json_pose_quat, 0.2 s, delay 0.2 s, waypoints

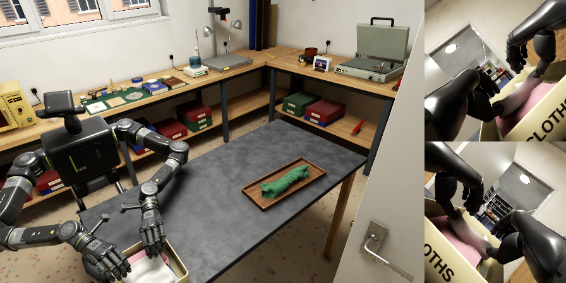R 729 -66 80, 68 22 -70, 64 31 71, 26, tips 15 26 124, 21 67 125, 4 67 126, -13 66 121, -28 68 109. L 729 33 80, 68 -21 -70, -64 31 -71, 24, tips 15 -27 125, 21 -66 125, 4 -66 126, -12 -65 122, -28 -67 109. Base. Camera 1283 -64 823, -70 47 -54, 60 80 -8
{"right": {"position": [0.729, -0.066, 0.080], "rotation": [0.243, 0.507, 0.771, 0.300], "gripper": 0.026, "thumb": [0.015, 0.026, 0.124], "index": [0.021, 0.067, 0.125], "middle": [0.004, 0.067, 0.126], "ring": [-0.013, 0.066, 0.121], "little": [-0.028, 0.068, 0.109]}, "left": {"position": [0.729, 0.033, 0.080], "rotation": [0.244, -0.507, 0.771, -0.298], "gripper": 0.024, "thumb": [0.015, -0.027, 0.125], "index": [0.021, -0.066, 0.125], "middle": [0.004, -0.066, 0.126], "ring": [-0.012, -0.065, 0.122], "little": [-0.028, -0.067, 0.109]}, "base": [0.000, 0.000, 0.000]}

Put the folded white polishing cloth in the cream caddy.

{"right": {"position": [0.727, -0.065, 0.081], "rotation": [0.239, 0.508, 0.772, 0.299], "thumb": [0.015, 0.027, 0.125], "index": [0.021, 0.066, 0.125], "ring": [-0.013, 0.067, 0.121], "little": [-0.028, 0.069, 0.109]}, "left": {"position": [0.726, 0.033, 0.081], "gripper": 0.022, "thumb": [0.015, -0.028, 0.124], "index": [0.021, -0.065, 0.126], "middle": [0.004, -0.067, 0.126], "ring": [-0.012, -0.066, 0.122], "little": [-0.028, -0.068, 0.109]}, "base": [0.000, -0.001, 0.000]}
